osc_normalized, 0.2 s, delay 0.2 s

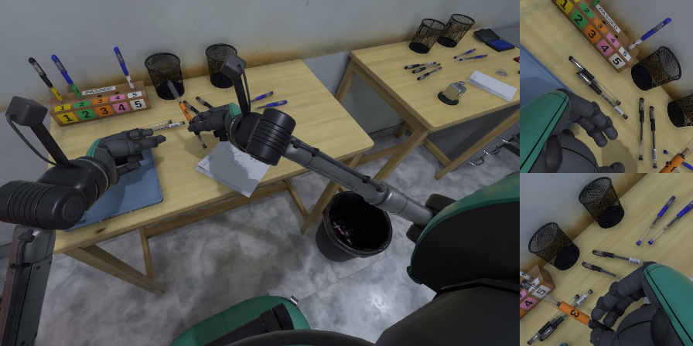R 519 -82 868, 49 72 -49, 67 -67 -31, 7, tips 15 35 125, 24 56 126, 6 57 126, -10 41 62, -22 39 56. L 514 10 866, 37 -87 -32, -75 -48 45, 24, tips 15 -27 125, 23 -66 125, 6 -66 126, -10 -40 66, -21 -39 59. Base. Head -24 46. Camera 152 -33 1227, 49 -28 -83, -40 -91 8

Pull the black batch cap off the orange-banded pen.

[0.009, -0.031, 0.006, 0.036, -0.004, -0.037, 1.00, 0.000, 0.000, 0.000, 0.000, 0.000, 0.000, 0.000, 0.000, 0.000, 0.000, 0.000, 0.000, 0.000, 0.000, 0.000, 0.016, -0.191, -0.043, -0.045, 0.007, -0.022, 0.50, 0.000, 0.000, 0.000, 0.000, 0.000, 0.000, 0.000, 0.000, 0.000, 0.000, 0.000, 0.000, 0.000, 0.000, 0.000, 0.000, 0.000, 0.000, 0.000, 0.000]
